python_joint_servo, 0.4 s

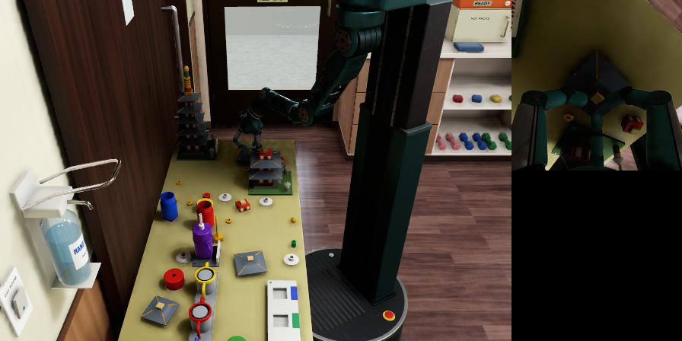R joints 84 22 64 35 -66 116, 189 -448 763, 0 1 -100, -88 47 1, 31, tips 0 -24 136, 20 12 136, -20 12 136. Torso joints 716. Base. Camera 951 1019 1808, -39 -72 -57, -88 48 -1
arm.servo_j([1.458, 0.385, 1.120, 0.619, -1.151, 2.017])
arm.gripper.move(0.031)
arm.move_thumb(0.000, -0.024, 0.136)
arm.move_index(0.020, 0.012, 0.136)
arm.move_middle(-0.020, 0.012, 0.136)
torso.move(0.716)
base.move(0.000, 0.000, 0.000)

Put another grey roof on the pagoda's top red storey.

arm.servo_j([1.458, 0.403, 1.011, 0.645, -1.077, 1.956])
arm.gripper.move(0.018)
arm.move_thumb(0.000, -0.016, 0.136)
arm.move_index(0.014, 0.008, 0.136)
arm.move_middle(-0.014, 0.008, 0.136)
